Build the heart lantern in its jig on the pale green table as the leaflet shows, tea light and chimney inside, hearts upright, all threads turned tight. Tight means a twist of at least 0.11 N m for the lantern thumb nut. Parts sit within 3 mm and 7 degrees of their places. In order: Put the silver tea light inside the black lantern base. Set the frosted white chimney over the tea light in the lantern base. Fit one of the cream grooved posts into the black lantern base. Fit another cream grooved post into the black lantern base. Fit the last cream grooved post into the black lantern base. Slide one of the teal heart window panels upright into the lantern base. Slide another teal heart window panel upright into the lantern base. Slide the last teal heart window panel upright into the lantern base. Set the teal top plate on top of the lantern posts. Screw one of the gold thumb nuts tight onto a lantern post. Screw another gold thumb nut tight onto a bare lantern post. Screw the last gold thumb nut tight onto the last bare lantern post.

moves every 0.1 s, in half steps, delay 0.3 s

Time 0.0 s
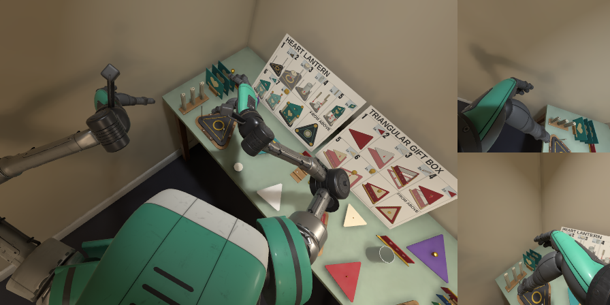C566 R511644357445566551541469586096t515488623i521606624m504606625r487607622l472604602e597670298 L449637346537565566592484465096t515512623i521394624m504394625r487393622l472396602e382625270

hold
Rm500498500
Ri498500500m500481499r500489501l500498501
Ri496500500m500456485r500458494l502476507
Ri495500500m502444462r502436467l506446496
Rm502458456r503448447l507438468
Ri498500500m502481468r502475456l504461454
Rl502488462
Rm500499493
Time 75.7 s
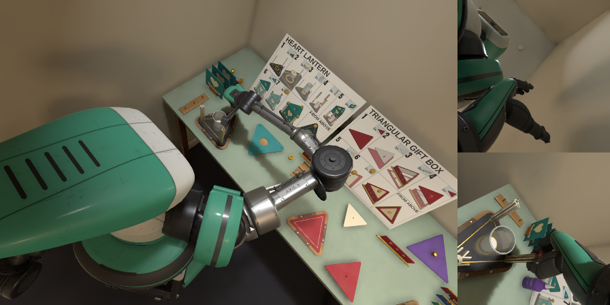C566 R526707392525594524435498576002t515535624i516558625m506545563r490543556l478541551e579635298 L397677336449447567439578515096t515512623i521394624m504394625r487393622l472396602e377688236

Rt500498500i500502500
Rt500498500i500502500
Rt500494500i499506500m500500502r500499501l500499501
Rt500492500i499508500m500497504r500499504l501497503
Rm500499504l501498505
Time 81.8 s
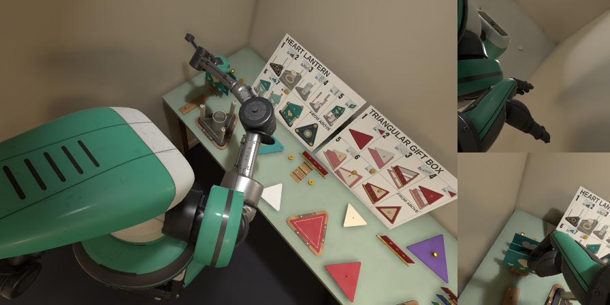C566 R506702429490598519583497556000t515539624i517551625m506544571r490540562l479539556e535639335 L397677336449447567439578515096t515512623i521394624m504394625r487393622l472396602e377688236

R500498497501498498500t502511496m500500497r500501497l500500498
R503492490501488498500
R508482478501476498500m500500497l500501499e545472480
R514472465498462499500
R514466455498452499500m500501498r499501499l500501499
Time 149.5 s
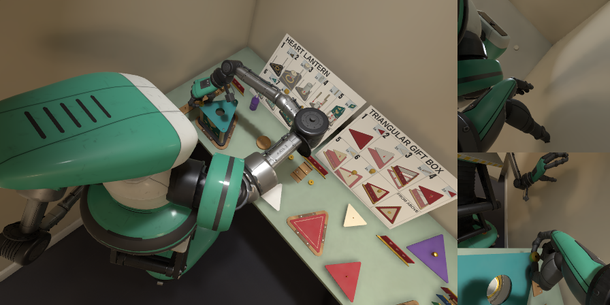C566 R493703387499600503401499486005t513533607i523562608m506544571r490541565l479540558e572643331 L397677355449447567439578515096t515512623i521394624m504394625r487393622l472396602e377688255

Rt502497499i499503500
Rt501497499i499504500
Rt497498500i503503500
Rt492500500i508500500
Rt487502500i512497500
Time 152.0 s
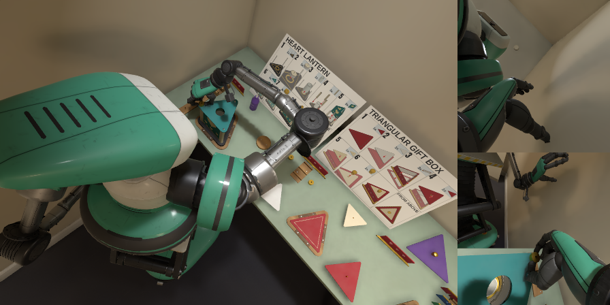C566 R493703386499600503401499486011t519529607i517565608m506544571r490541565l479540558e572643331 L397677355449447567439578515096t515512623i521394624m504394625r487393622l472396602e377688255

Rt491504500i507495500
Rt497505499i501494499
Rt503507499i497493499
Rt505507499i496493499
Rt505505499
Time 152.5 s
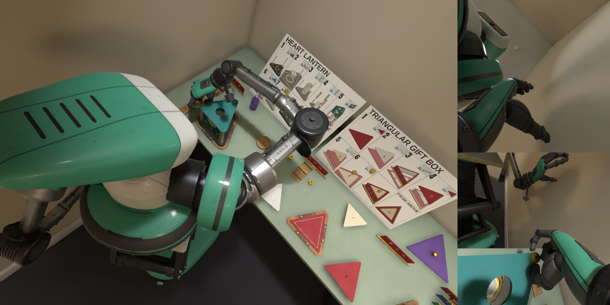C566 R493703386499600503401499486008t506531606i530563607m506544571r490541565l479540558e572643331 L397677355449447567439578515096t515512623i521394624m504394625r487393622l472396602e377688255

Rt505503499i497497499
Rt506503499i496497498
Rt507502499i495498498
Rt508502498i495498498
Rt508503498i494497498
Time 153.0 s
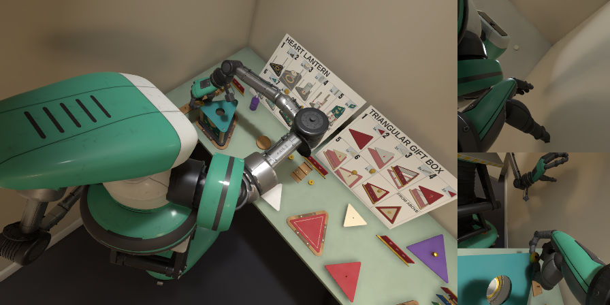C566 R493703387499600503401499486002t508534606i528559608m506544571r490541565l479540558e572643331 L397677355449447567439578515096t515512623i521394624m504394625r487393622l472396602e377688255

Rt508503497i495496497
hold
Rt505504498i498494498
Rt503498500i499500500
Rt502496500i499503500
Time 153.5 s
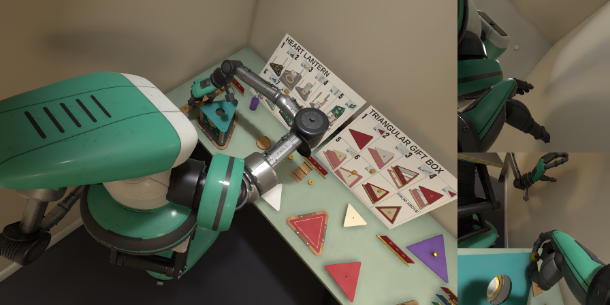C566 R493703387499600503401499486006t515532607i520563608m506544571r490541565l479540558e572643331 L397677355449447567439578515096t515512623i521394624m504394625r487393622l472396602e377688255

Rt501497499
Rt496498499i504503499
Rt490500500i509500500
Rt487502500i512497500
Rt489504500i509495500
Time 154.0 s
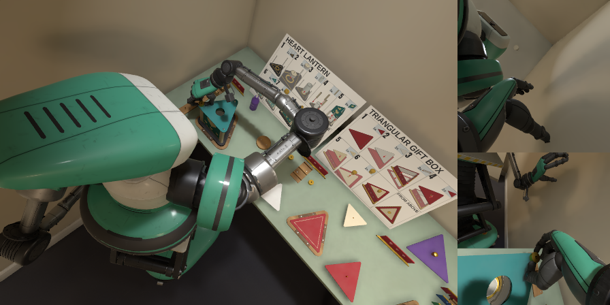C566 R493703386499600503401499486011t519529607i518566608m506544571r490541565l479540558e572643331 L397677355449447567439578515096t515512623i521394624m504394625r487393622l472396602e377688255

Rt495505500i503494500
Rt501506500i498493499
Rt505507499i496492498
Rt505505499
Ri497496498
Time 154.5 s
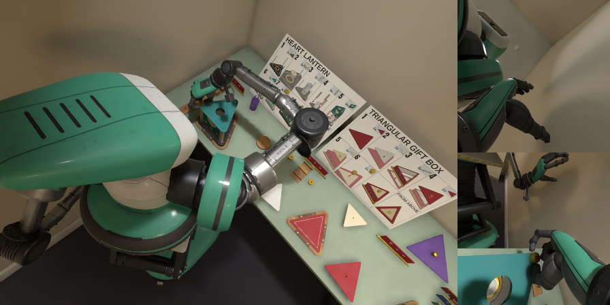C566 R493703386499600503401499486007t505531606i530562608m506544571r490541565l479540558e572643331 L397677355449447567439578515096t515512623i521394624m504394625r487393622l472396602e377688255

Rt505503498i496497498
Rt506503498i495498498
Rt508502498i495498498
Rt508502498i495497498
R498500499t508503498i495496498
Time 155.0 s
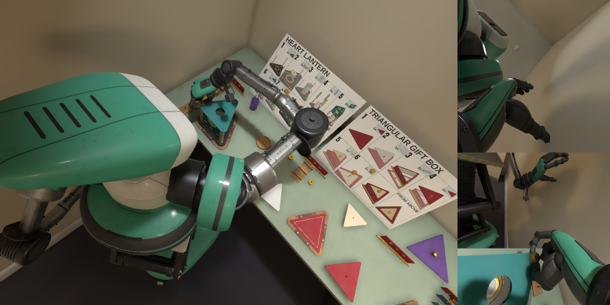C566 R493703386499600503401499486003t508534607i527559608m506544571r490541565l479540558e572643331 L397677355449447567439578515096t515512623i521394624m504394625r487393622l472396602e377688255

Rt507503497i495495497
Rt506503497
Rt503498499i498500499
Rt502497499i500502499
Rt501497500i499504500
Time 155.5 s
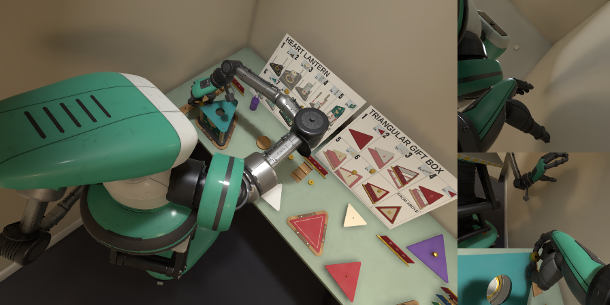C566 R493703386499600503401499486007t517532607i518563608m506544571r490541565l479540558e572643331 L397677355449447567439578515096t515512623i521394624m504394625r487393622l472396602e377688255

Rt498498500i502503500
Rt493500500i507501500
Rt488501500i512497500
Rt487503500i511496500
Rt492504500i506495500
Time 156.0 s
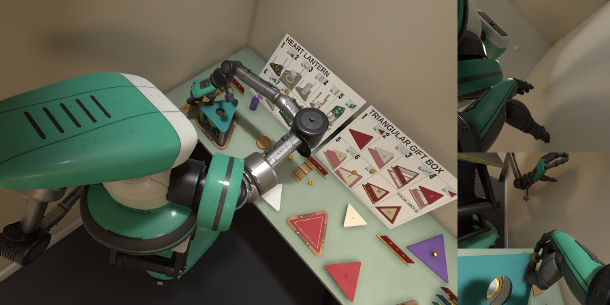C566 R493703386499600503401499486012t518528606i518567608m506544571r490541565l479540558e572643331 L397677355449447567439578515096t515512623i521394624m504394625r487393622l472396602e377688255

Rt499506499i500494499
Rt504507499i496492498
Rt505507499i496493498
Rt505504499
Rt505503499i497497499
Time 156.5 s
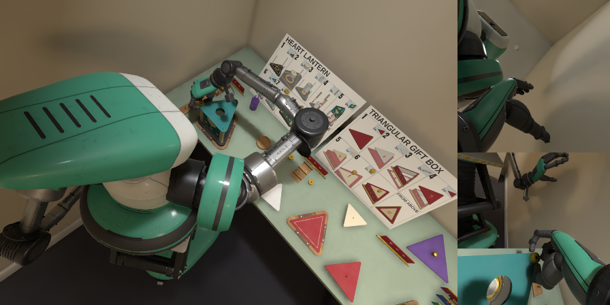C566 R493703386499600503401499486004t506533606i529560607m506544571r490541565l479540558e572643331 L397677355449447567439578515096t515512623i521394624m504394625r487393622l472396602e377688255

Rt506503498i496498498
Rt507503498i495498498
Rt507502498i494498498
Rt508502498i494497498
Rt508503498i495496498
Rt507503498
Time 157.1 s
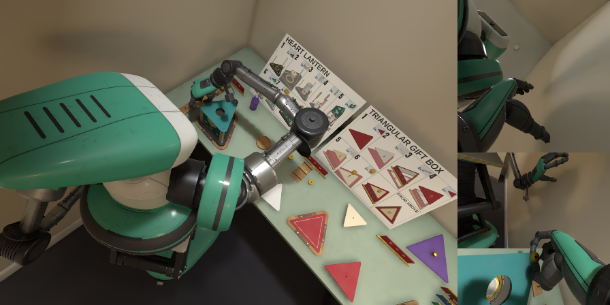C566 R493703386499600503401499486003t510534607i526560608m506544571r490541565l479540558e572643331 L397677355449447567439578515096t515512623i521394624m504394625r487393622l472396602e377688255

hold
Rt503498499i499501499
Rt502497499i499504499
Rt500497499
Rt494498500i504502500
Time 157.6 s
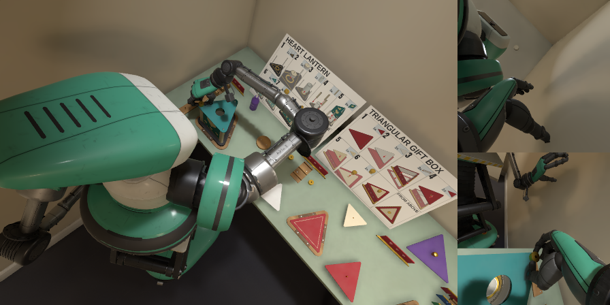C566 R493703387499600503401499486007t518531607i519563608m506544571r490541565l479540558e572643331 L397677355449447567439578515096t515512623i521394624m504394625r487393622l472396602e377688255

Rt489500500i509499500
Rt487502500i512496500
Rt490504500i508495500
Rt497505500i503494500
Rt502507499i498493499
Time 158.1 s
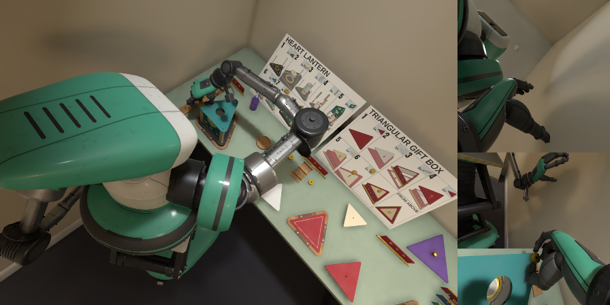C566 R493703386499600503401499486012t514528606i522567608m506544571r490541565l479540558e572643331 L397677355449447567439578515096t515512623i521394624m504394625r487393622l472396602e377688255

Rt505508499i496492498
Rt505505499i496495498
Rt505504499
Rt505503498i496497498
Rt507503498i496498498
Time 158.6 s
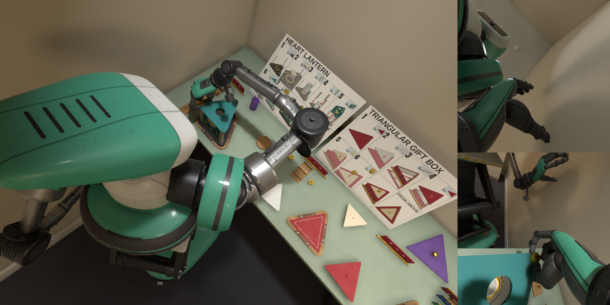C566 R493703386499600503401499486002t507534606i528558607m506544571r490541565l479540558e572643331 L397677355449447567439578515096t515512623i521394624m504394625r487393622l472396602e377688255

Rt508503498i495498498
Rt508502498i494497498
Rt508502498i495496498
Rt507503498i496495498
hold
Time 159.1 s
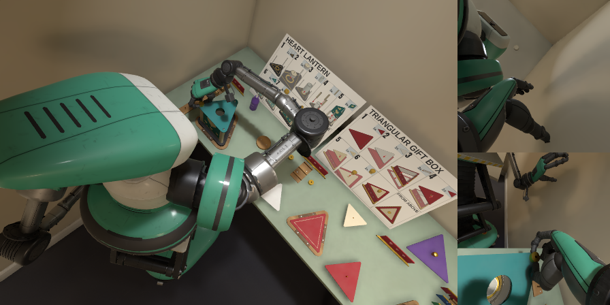C566 R493703386499600503401499486004t511534607i525561608m506544571r490541565l479540558e572643331 L397677355449447567439578515096t515512623i521394624m504394625r487393622l472396602e377688255

Rt503498499i499500499
Rt502497499i499503499
Rt501497499i499504499
Rt497498500i502503500
Rt491500500i508500500
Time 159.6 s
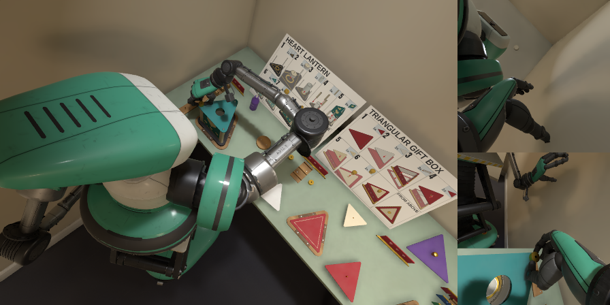C566 R493703387499600503401499486008t518531607i518563608m506544571r490541565l479540558e572643331 L397677355449447567439578515096t515512623i521394624m504394625r487393622l472396602e377688255

Rt487502500i512497500
Rt488503500i510495500
Rt494504500i505495500
Rt500506499i499493499
Rt504508499i496493498
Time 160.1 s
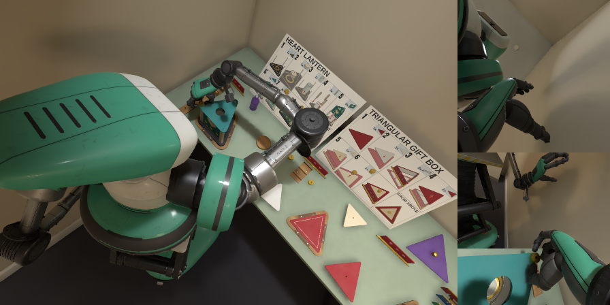C566 R493703386499600503401499486012t511529606i525566608m506544571r490541565l479540558e572643331 L397677355449447567439578515096t515512623i521394624m504394625r487393622l472396602e377688255

Rt506506499i496494498
hold
Rt505503499i497497499
Rt506503498i496497498
Rt507502498i495498498
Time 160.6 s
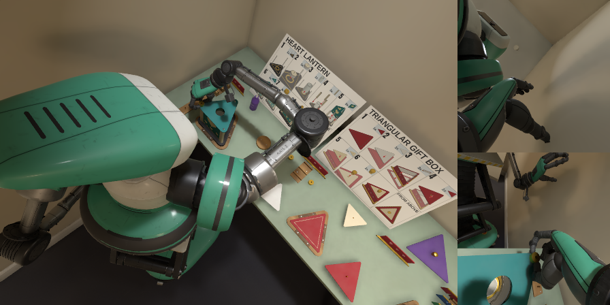C566 R493703386499600503401499486002t507534606i528559607m506544571r490541565l479540558e572643331 L397677355449447567439578515096t515512623i521394624m504394625r487393622l472396602e377688255

Rt508502498i495497498
Rt508502498i494497498
Rt508503498i495495498
hold
Rt503498499i498499499
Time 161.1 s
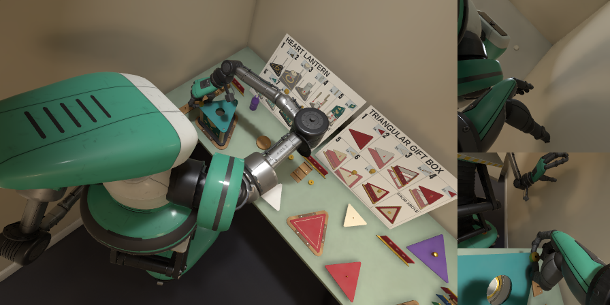C566 R493703386499600503401499486005t512533607i524562608m506544571r490541565l479540558e572643331 L397677355449447567439578515096t515512623i521394624m504394625r487393622l472396602e377688255

Rt502498499i499502499
Rt502497499i500504499
Rt499498500i501503500
Rt494499500i506501500
Rt488501500i510498500
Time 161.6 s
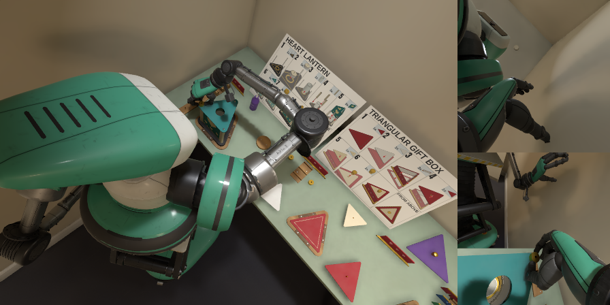C566 R493703386499600503401499486009t518530607i518564608m506544571r490541565l479540558e572643331 L397677355449447567439578515096t515512623i521394624m504394625r487393622l472396602e377688255

Rt487503500i512496500
Rt491504500i507495500
Rt498505499i501494499
Rt503507499i497493499
Rt505507498i496493498
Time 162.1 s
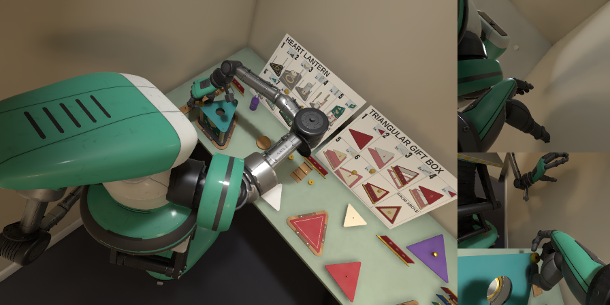C566 R493703386499600503401499486010t508529606i527565608m506544571r490541565l479540558e572643331 L397677355449447567439578515096t515512623i521394624m504394625r487393622l472396602e377688255

Rt505505499
Rt505503499i497497498
Rt506503499i496497499
Rt507502498i495498498
Rt508502498i495498498
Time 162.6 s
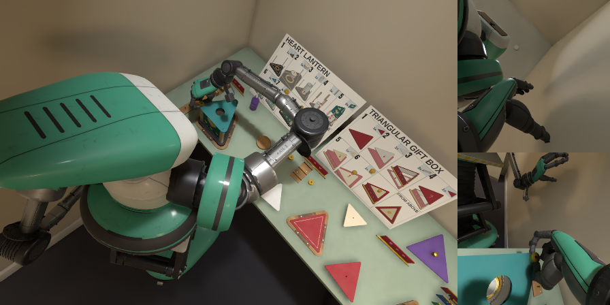C566 R493703386499600503401499486002t507534606i528558607m506544571r490541565l479540558e572643331 L397677355449447567439578515096t515512623i521394624m504394625r487393622l472396602e377688255

Rt508502498i494497498
Rt508503498i495496498
Ri496495498
Rt505504497
Rt503498499i499501499
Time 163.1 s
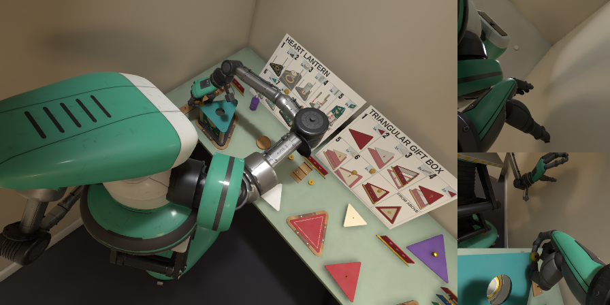C566 R493703387499600503401499486006t514533607i521563608m506544571r490541565l479540558e572643331 L397677355449447567439578515096t515512623i521394624m504394625r487393622l472396602e377688255

Rt502497499i499504499
Rt501497499
Rt496498500i503502500
Rt490500500i509499500
Rt486502500i512496500
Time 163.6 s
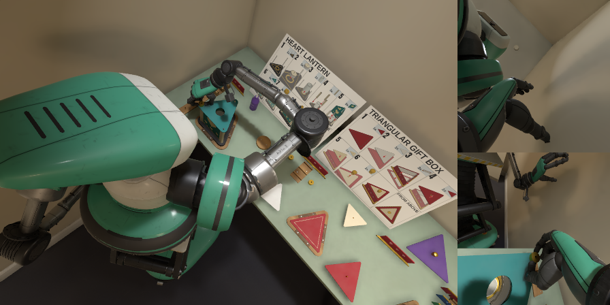C566 R493703386499600503401499486011t519529606i518565607m506544571r490541565l479540558e572643331 L397677355449447567439578515096t515512623i521394624m504394625r487393622l472396602e377688255

Rt489504500i509495500
Rt496505500i504495500
Rt502506500i499494499
Rt505507499i496493498
Rt505505499
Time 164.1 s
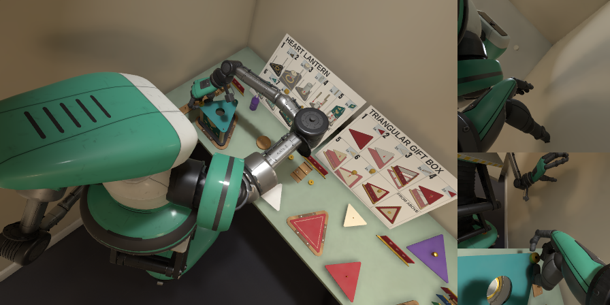C566 R493703386499600503401499486008t505531606i530563608m506544571r490541565l479540558e572643331 L397677355449447567439578515096t515512623i521394624m504394625r487393622l472396602e377688255

Ri497496499
Rt505503499i496497499
Rt506503498
Rt507503498i495498498
Rt508503498i495497498
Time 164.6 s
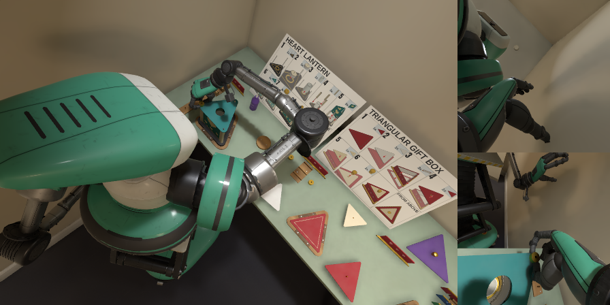C566 R493703386499600503401499486002t508534607i528559608m506544571r490541565l479540558e572643331 L397677355449447567439578515096t515512623i521394624m504394625r487393622l472396602e377688255

Rt508503497i494497497
Rt507503497
Rt506503497
Rt503498500i498499500
Rt503497500i499502500
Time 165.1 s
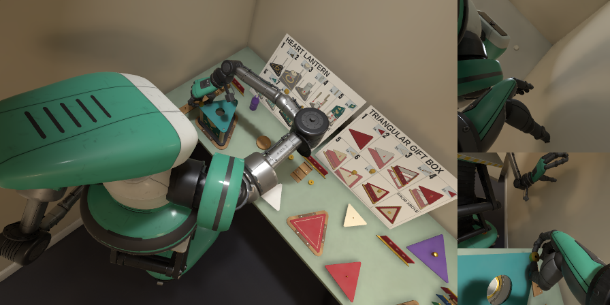C566 R493703386499600503401499486006t515533607i520563608m506544571r490541565l479540558e572643331 L397677355449447567439578515096t515512623i521394624m504394625r487393622l472396602e377688255

Rt502496500i499504500
Rt498498499i502503499
Rt492499500i507501500
Rt487502500i511497500
Rt488503500i511496500
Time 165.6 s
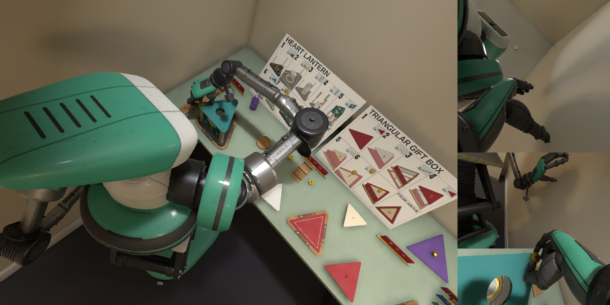C566 R493703386499600503401499486012t520528607i518566608m506544571r490541565l479540558e572643331 L397677355449447567439578515096t515512623i521394624m504394625r487393622l472396602e377688255

Rt493504500i506495500
Rt499506499i500494499
Rt503507499i496492498
Rt505507499i496493498
Rt505504499i497496499
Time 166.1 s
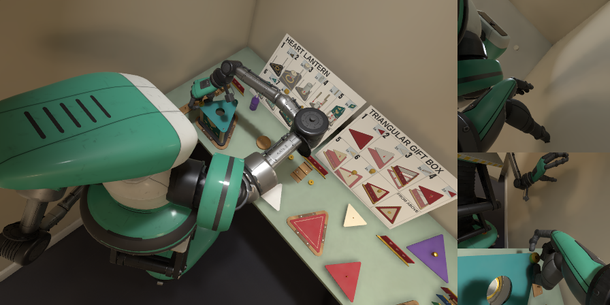C566 R493703386499600503401499486007t505531607i530562608m506544571r490541565l479540558e572643331 L397677355449447567439578515096t515512623i521394624m504394625r487393622l472396602e377688255

Rt505503499
Rt506503498i496497498
Rt507503498i495498498
Rt508502498i494498498
Rt508502498i494497498
